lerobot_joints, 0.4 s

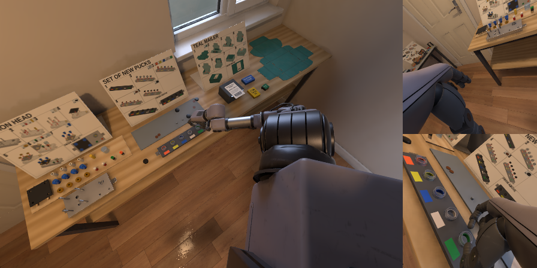R joints -31 42 96 20 -29 29, 317 -511 23, 0 0 -100, 98 -18 0, 15, tips 15 25 108, 23 66 110, 5 44 70, -11 41 62, -27 38 57. L joints -29 19 141 8 -74 16, 320 310 187, 0 0 -100, -100 0 0, 96, tips 15 12 123, 26 -105 124, 5 -106 125, -16 -106 122, -40 -102 103. Torso joints 612. Base. Camera 176 -61 865, 11 -43 -89, -97 -25 0
{"right_j1.pos": -31.4, "right_j2.pos": 41.6, "right_j3.pos": 96.4, "right_j4.pos": 20.5, "right_j5.pos": -29.0, "right_j6.pos": 28.7, "right_grip.pos": 16, "right_thumb_x.pos": 14.7, "right_thumb_y.pos": 24.9, "right_thumb_z.pos": 108.1, "right_index_x.pos": 22.6, "right_index_y.pos": 66.0, "right_index_z.pos": 109.8, "right_middle_x.pos": 5.0, "right_middle_y.pos": 43.6, "right_middle_z.pos": 70.4, "right_ring_x.pos": -11.5, "right_ring_y.pos": 40.8, "right_ring_z.pos": 62.4, "right_little_x.pos": -27.2, "right_little_y.pos": 38.1, "right_little_z.pos": 56.5, "left_j1.pos": -28.7, "left_j2.pos": 19.4, "left_j3.pos": 140.7, "left_j4.pos": 8.2, "left_j5.pos": -73.9, "left_j6.pos": 15.6, "left_grip.pos": 100, "left_thumb_x.pos": 15.0, "left_thumb_y.pos": 12.0, "left_thumb_z.pos": 123.1, "left_index_x.pos": 25.9, "left_index_y.pos": -105.4, "left_index_z.pos": 124.4, "left_middle_x.pos": 5.0, "left_middle_y.pos": -106.2, "left_middle_z.pos": 125.3, "left_ring_x.pos": -16.1, "left_ring_y.pos": -106.4, "left_ring_z.pos": 121.7, "left_little_x.pos": -39.7, "left_little_y.pos": -102.0, "left_little_z.pos": 103.2, "t1.pos": 612.1, "forward.pos": 0.0, "left.pos": 0.0, "turn_left.pos": 0.0}

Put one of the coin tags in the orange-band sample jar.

{"right_j1.pos": -32.1, "right_j2.pos": 42.5, "right_j3.pos": 97.3, "right_j4.pos": 20.1, "right_j5.pos": -29.1, "right_j6.pos": 30.1, "right_grip.pos": 13, "right_thumb_x.pos": 15.6, "right_thumb_y.pos": 27.1, "right_thumb_z.pos": 108.1, "right_index_x.pos": 22.6, "right_index_y.pos": 64.2, "right_index_z.pos": 108.8, "right_middle_x.pos": 5.0, "right_middle_y.pos": 43.6, "right_middle_z.pos": 73.4, "right_ring_x.pos": -11.5, "right_ring_y.pos": 40.2, "right_ring_z.pos": 65.3, "right_little_x.pos": -27.2, "right_little_y.pos": 38.1, "right_little_z.pos": 59.5, "left_j1.pos": -28.7, "left_j2.pos": 19.3, "left_j3.pos": 140.7, "left_j4.pos": 8.1, "left_j5.pos": -73.9, "left_j6.pos": 15.5, "left_grip.pos": 100, "left_thumb_x.pos": 15.0, "left_thumb_y.pos": 11.9, "left_thumb_z.pos": 123.1, "left_index_x.pos": 25.9, "left_index_y.pos": -105.4, "left_index_z.pos": 124.4, "left_middle_x.pos": 5.0, "left_middle_y.pos": -106.2, "left_middle_z.pos": 125.3, "left_ring_x.pos": -16.1, "left_ring_y.pos": -106.4, "left_ring_z.pos": 121.7, "left_little_x.pos": -39.7, "left_little_y.pos": -102.0, "left_little_z.pos": 103.2, "t1.pos": 612.1, "forward.pos": 0.1, "left.pos": 0.0, "turn_left.pos": 0.0}
